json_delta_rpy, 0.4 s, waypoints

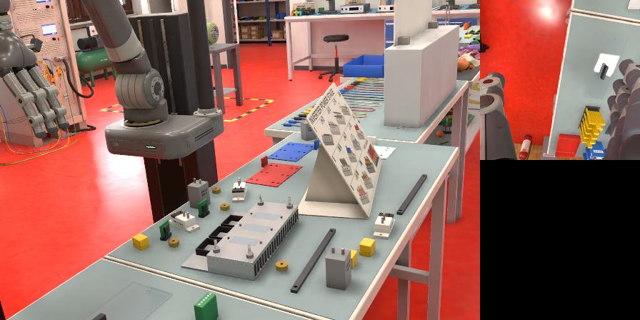R 610 117 369, 0 0 -100, 0 100 0, 152, tips 0 -92 176, 30 90 178, 0 90 178, -30 90 178. Base. Camera 1305 981 606, -83 -44 -34, -44 89 -8

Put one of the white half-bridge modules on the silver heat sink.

{"arm": {"position": {"x": -0.5, "y": -0.2, "z": 0.4}, "rotation": {"roll": 0.0, "pitch": -0.1, "yaw": 0.0}}, "base": {"forward": -80.1, "left": 0.0, "turn_left": 0.0}}
